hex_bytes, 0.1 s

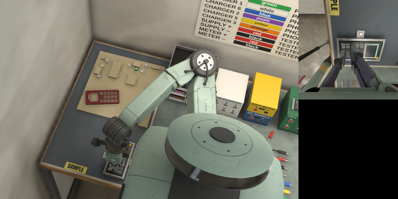R -36 1474 609, -2 100 -2, 26 2 96, 13. Base. Camera 1525, 5 86 51, 100 -5 0

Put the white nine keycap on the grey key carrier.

8008C67B68027FD712E32800800800
